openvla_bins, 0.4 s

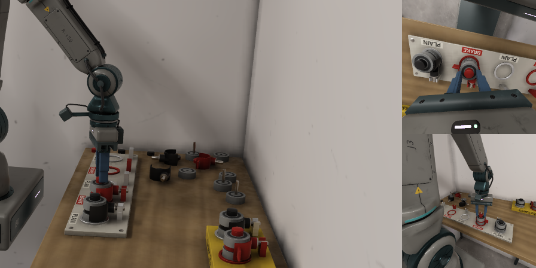R -234 95 1443, -7 97 24, -33 -25 91, 34. Camera 543, 8 -97 -24

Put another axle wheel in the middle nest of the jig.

180 110 140 128 128 128 65
